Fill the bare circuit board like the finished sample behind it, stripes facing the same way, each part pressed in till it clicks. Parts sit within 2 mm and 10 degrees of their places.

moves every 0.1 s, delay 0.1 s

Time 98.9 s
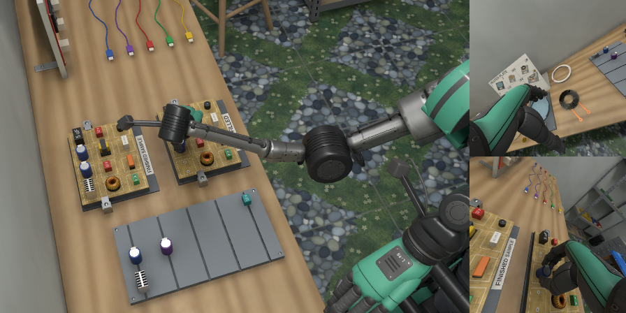C554 R471762450500600500505500600019t515529624i524563625m506563625r490543556l478542551e552742425 L551709334500600500587500549096t515512623i521394624m504394625r487393622l472396602e627683283

R500496500t500498500i500502500m500502500e500498494
R500492501t500498500i500503500m500503500e499496494
R501488504t500495500i500505500m500505500r500500503l500498502e498494495
R501485509t500496500i500505500m500505500r500499504l500499503e497493498
R500490513r500498507l501498505e498495500
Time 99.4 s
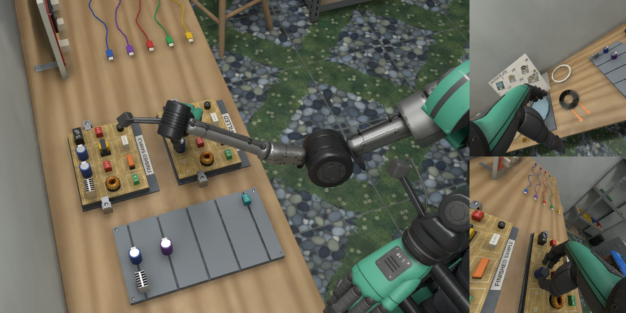C554 R472760451500600500505500600027t515526624i524567625m506567625r490543557l478541552e551741422 L551709334500600500587500549096t515512623i521394624m504394625r487393622l472396602e627683283

R500498516m501502500l500499504e499498500
R500506511r500501503l500500503e501502499
R500512503r500500502l500500502
R501518498r500500502
R501523497r500499502l501500501
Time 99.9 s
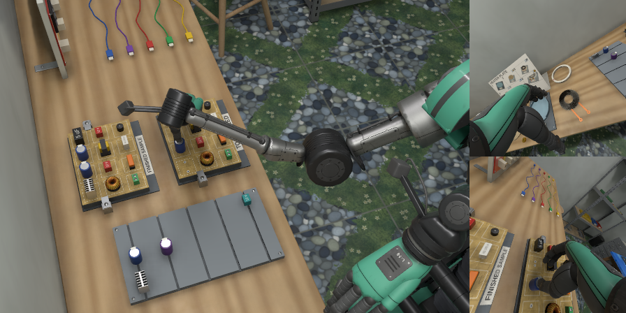C554 R471759456499600500505500600033t516523624i524570625m507571625r490541564l478540558e551740422 L551709334500600500587500549096t515512623i521394624m504394625r487393622l472396602e627683283

R500524498l501500501
hold
Rt497495502l500499501
hold
R499520500t497489503i500505500m500504500
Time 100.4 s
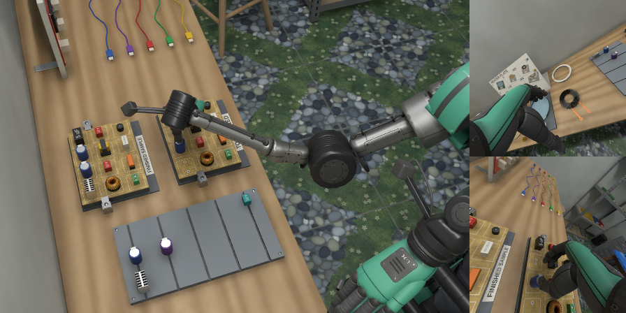C554 R472759455497600499505501600030t516526622i524570625m507571625r490540566l479539559e552741421 L553709333500600500587500549096t515512623i521394624m504394625r487393622l472396602e627683283

R500506500501500498500t497488503
R500491496501499500500t497486503
R497483483501493501500t496486502
R496480468502485501500t499495500
R495487454501476500500t501504499
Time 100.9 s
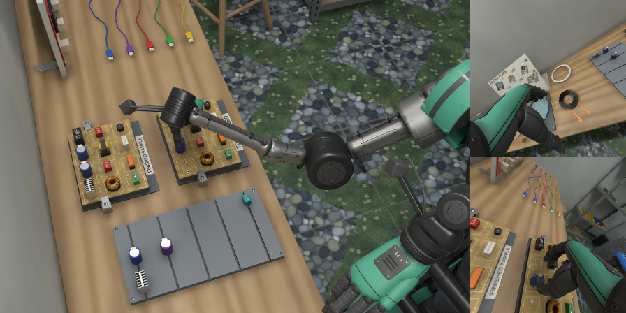C554 R471757453497600498502502600047t514514626i524575625m507575625r490540566l478539560e552741420 L551709334501600500587499549096t515512623i521394624m504394625r487393622l472396602e627683283

R493496446501469499500
R490502443501465499500t501504499
R489504443500464499500
R490503443500464500500
R491502442500464500500
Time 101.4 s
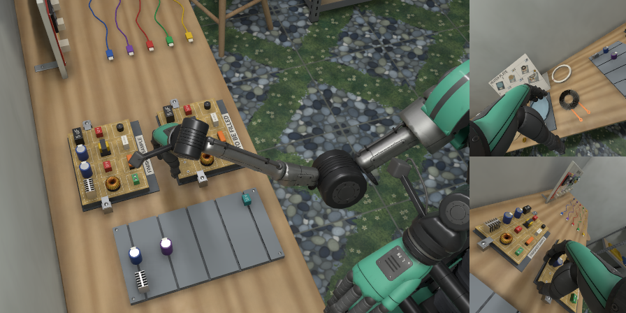C554 R467754426499600499450500587042t515518624i524575625m507575625r490540566l478539560e557744410 L551709334500600500587500549096t515512623i521394624m504394625r487393622l472396602e627683283

R491502442500465500500e504503497
R490502443500465500500e498502508
R490504444500464500500e494500514
R490504443499464500500e490494514
R491503442499464500500e488488512
